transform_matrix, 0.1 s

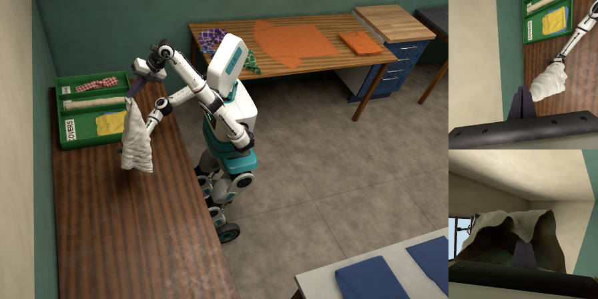R 538 146 314, 3 67 74, 4 74 -67, 0. L 548 106 629, 56 -9 -83, -83 -10 -55, 2. Base. Camera 687 1254 1606, -31 -59 -74, -93 34 12
right matrix: 0.999 0.036 0.033 0.538 -0.049 0.740 0.671 0.146 -0.001 -0.672 0.741 0.314; gripper: 0.000
left matrix: 0.039 -0.831 0.555 0.548 -0.991 -0.104 -0.086 0.106 0.129 -0.547 -0.827 0.629; gripper: 0.002
base: 0.000 0.000 0.000

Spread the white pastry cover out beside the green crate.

right matrix: 0.999 0.035 0.034 0.538 -0.049 0.740 0.670 0.146 -0.001 -0.671 0.741 0.314
left matrix: 0.041 -0.831 0.555 0.547 -0.991 -0.106 -0.085 0.106 0.130 -0.547 -0.827 0.640; gripper: 0.001
